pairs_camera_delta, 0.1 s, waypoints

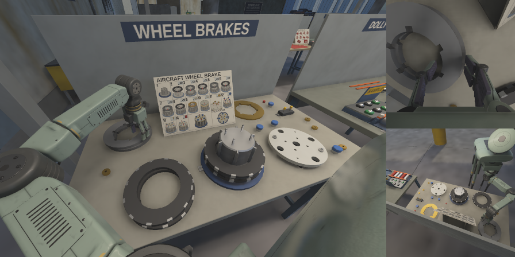R -265 20 680, -11 73 68, 89 38 -27, 62. Base. Head -34 40. Camera 507, 0 -77 -64

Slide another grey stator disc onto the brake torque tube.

position x=+1 y=+13 z=+8 rotation rx=+0.0 ry=+0.6 rz=+0.5 | base forward=+0 left=+0 turn_left=+0.0 | head pan=+0.9 tilt=+0.0
